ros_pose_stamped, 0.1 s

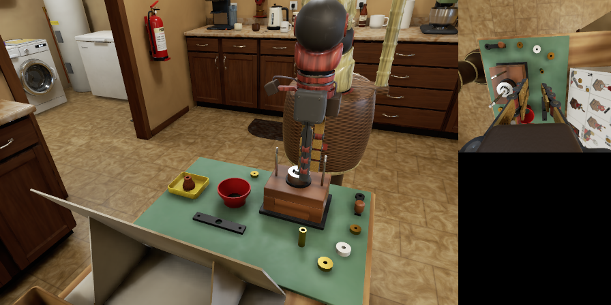R 734 19 1049, -1 0 -100, 100 -5 -1, 30. Camera 1267 78 1399, -79 -35 -51, -38 93 -5
pose: {position: {x: 0.7340, y: 0.0191, z: 1.0494}, orientation: {x: -0.725, y: -0.689, z: 0.004, w: 0.005}}
gripper: {position: 0.0301}

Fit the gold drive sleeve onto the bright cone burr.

pose: {position: {x: 0.7557, y: 0.0259, z: 0.9945}, orientation: {x: -0.725, y: -0.689, z: -0.001, w: 0.002}}
